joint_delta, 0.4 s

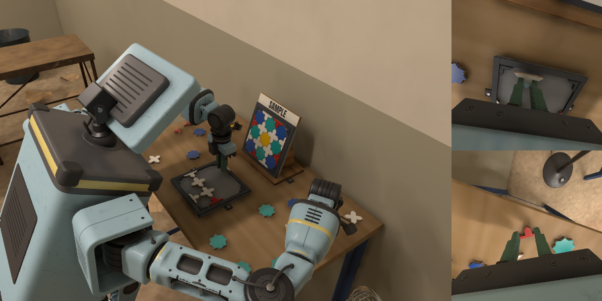R joints 114 61 -75 91 86 -97 88, 544 -405 39, 1 1 -100, -85 -52 -1, 30. L joints 131 16 -97 89 99 -85 72, 521 29 46, 0 0 -100, -1 -100 1, 15. Torso joints 343. Base. Camera -28 -806 878, 45 66 -60, 83 -56 0

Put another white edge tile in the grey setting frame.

R482503497505492519496500 L490503495504490508501495
